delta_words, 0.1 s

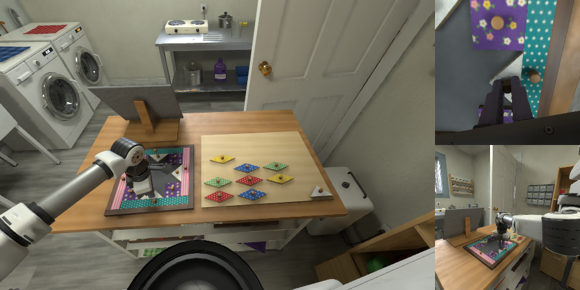R -238 592 312, 0 100 0, 34 0 -94, 11. Base. Camera 1442, 0 74 68, 100 0 0

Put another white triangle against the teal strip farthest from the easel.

R down 1 near 1 open 15 B500500500
